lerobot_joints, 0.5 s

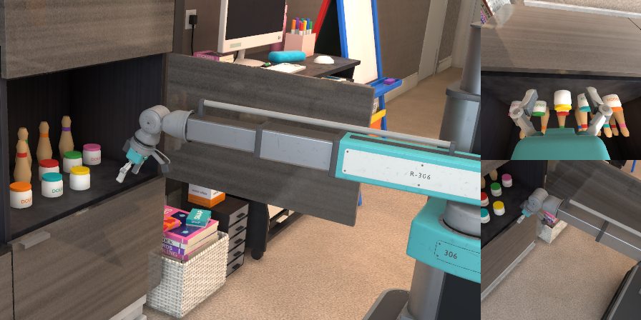R joints 82 171 171 0 -65 0, 178 -893 581, 6 -41 -91, 99 14 0, 70. Torso joints 258. Camera 1506 139 1207, -84 -44 -31, -48 87 8
{"j1.pos": 81.8, "j2.pos": 170.6, "j3.pos": 170.6, "j4.pos": 0.0, "j5.pos": -65.4, "j6.pos": -0.1, "grip.pos": 100, "t1.pos": 258.3}

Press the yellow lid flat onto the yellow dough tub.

{"done": true}
